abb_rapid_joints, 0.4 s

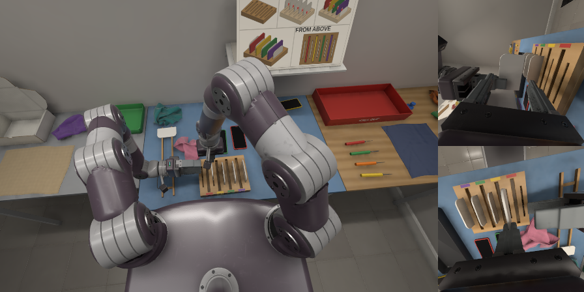R joints -34 32 25 104 0 18 30, 359 14 957, 1 0 -100, -7 100 0, 3. L joints 21 75 18 100 -107 -81 72, 331 67 940, 3 -100 -8, 8 8 -99, 72. Torso joints 812. Base. Head -3 60. Camera 9 -1 1671, 50 -3 -87, -5 -100 0
T_ROB_R: MoveAbsJ [-34.0,32.4,25.0,103.9,0.1,18.2,30.0], vmax, fine, tool0;
T_ROB_R: g_MoveTo 2.8;
T_ROB_L: MoveAbsJ [20.7,75.3,18.3,99.9,-107.3,-81.0,72.4], vmax, fine, tool0;
T_ROB_L: g_MoveTo 71.8;
Set_torso [812.3];
Set_base [0.0,0.0,0.0];
Set_head [-2.9,60.2];

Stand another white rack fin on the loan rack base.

T_ROB_R: MoveAbsJ [-33.8,37.6,26.9,100.8,0.1,14.1,29.8], vmax, fine, tool0;
T_ROB_R: g_MoveTo 0.1;
T_ROB_L: MoveAbsJ [19.3,68.8,16.5,100.6,-110.3,-71.5,69.5], vmax, fine, tool0;
Set_base [-0.1,0.0,0.0];
Set_head [-3.0,60.1];
